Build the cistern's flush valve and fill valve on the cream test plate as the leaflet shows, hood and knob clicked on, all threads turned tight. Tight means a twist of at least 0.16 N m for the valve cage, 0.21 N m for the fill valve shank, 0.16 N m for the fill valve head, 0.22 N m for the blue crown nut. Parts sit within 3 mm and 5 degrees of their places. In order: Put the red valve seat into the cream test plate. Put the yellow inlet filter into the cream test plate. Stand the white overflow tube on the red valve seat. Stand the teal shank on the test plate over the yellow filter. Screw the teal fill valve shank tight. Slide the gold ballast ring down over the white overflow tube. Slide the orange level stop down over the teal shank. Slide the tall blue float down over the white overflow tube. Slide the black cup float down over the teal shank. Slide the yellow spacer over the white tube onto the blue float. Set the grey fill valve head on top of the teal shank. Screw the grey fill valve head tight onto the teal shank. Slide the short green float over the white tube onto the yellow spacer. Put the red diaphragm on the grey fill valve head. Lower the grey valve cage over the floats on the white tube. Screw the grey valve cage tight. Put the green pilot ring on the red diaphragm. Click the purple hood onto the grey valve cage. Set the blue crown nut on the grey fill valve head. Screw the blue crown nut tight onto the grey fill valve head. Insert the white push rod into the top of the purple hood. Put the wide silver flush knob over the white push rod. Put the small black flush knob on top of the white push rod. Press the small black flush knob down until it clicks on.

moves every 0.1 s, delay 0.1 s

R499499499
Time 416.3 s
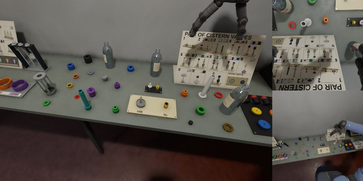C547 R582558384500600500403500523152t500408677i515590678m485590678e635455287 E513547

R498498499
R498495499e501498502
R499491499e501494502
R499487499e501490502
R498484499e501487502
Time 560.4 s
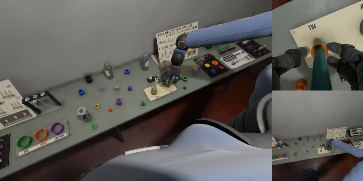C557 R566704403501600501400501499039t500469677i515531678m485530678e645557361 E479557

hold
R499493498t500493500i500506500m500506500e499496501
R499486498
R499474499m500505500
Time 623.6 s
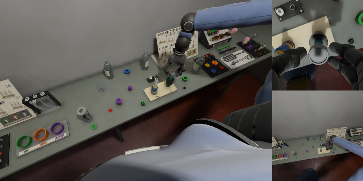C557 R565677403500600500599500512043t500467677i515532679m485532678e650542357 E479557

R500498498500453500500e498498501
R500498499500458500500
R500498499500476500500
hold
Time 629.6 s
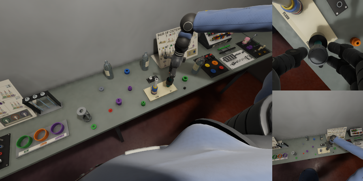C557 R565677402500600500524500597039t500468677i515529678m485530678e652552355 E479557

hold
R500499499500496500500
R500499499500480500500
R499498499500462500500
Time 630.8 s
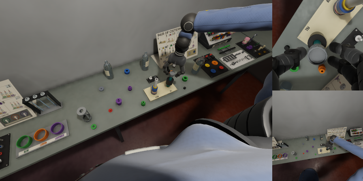C557 R565677403500600500409500542042t500467677i515531678m485532678e652550355 E479557

R499498499500453500500
R500498498500453500500
R500498498501452500500e500497499
R500499499500453500500
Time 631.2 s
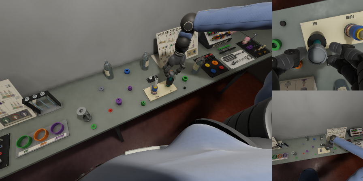C557 R565677402500600500404500471042t500467677i515531678m485532678e652549355 E479557

R499498499500453500500
R499498499500452500500e500497500
R499498499501452500500
R499498499501453500500
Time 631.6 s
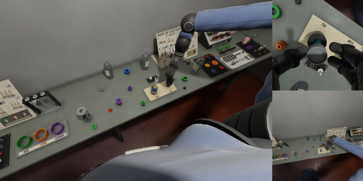C557 R565677403500600500448500415042t500467677i515531678m485532678e652547355 E479557

R499498498500453500500e499496501
R499498498500453500500
R499499499500452500500
R500500499500452500500
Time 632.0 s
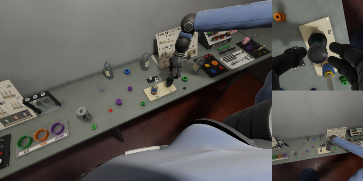C557 R565677403499600500517500401042t500467677i515531678m485532678e651546356 E479557

R499498499501453500500e498497501
R499498498501453500500
R499498498500453500500
R499498498500453500500e498495502
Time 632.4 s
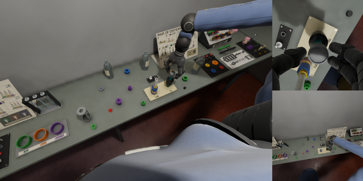C557 R565676403499600500578501438042t500467677i515531678m485532678e651544356 E479557

R499498499500452500500
R499498499501452500500
R500499498501453500500
R500498498500454500500e497496502
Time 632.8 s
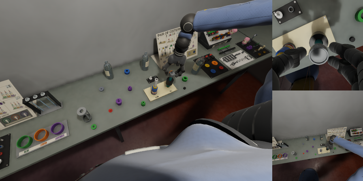C557 R565678403500600500600500506042t500467677i515531678m485532678e650543357 E479557

R500498498500453500500
R499498499500454500500
R499499498500469500500
R499499498500488500500
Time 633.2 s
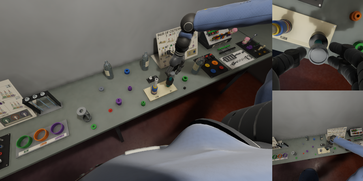C557 R565677403500600500572500569042t500467677i515531678m485532678e649541357 E479557

hold
hold
Rt500506500i500495500m500494500
hold
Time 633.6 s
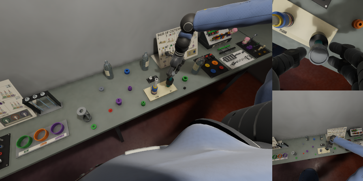C557 R565677402500600500564500577042t500467677i515531678m485532678e649541357 E479557

Rt500506500i500495500m500494500
Rt500506500i500495500m500494500
Rt500501500i500495500m500499500
Rt500503499i500499499m500498499
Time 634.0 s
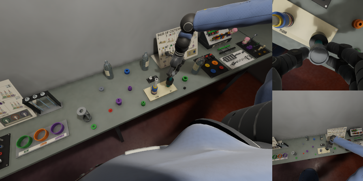C557 R565677402500600500564500577031t500473677i515526678m485526679e649541357 E479557

Rt500507497i500496498m500495498
Rt500511497i500494498m500492498
R499498499501507500500t500510497
R499498499500526500500e500500500
